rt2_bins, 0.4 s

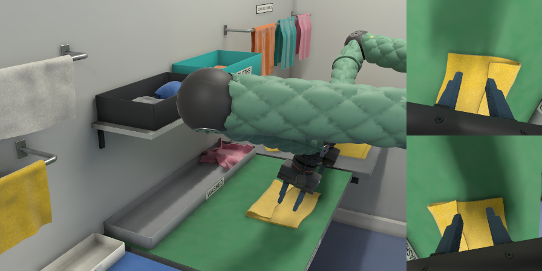R 513 -147 67, 28 0 -96, -96 -2 -28, 38. L 520 67 66, 28 0 -96, 96 -1 28, 38. Base. Camera 206 1148 684, 46 -82 -34, -88 -48 -1

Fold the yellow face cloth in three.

0 112 132 119 128 165 124 167 113 134 119 128 164 129 167 128 128 128
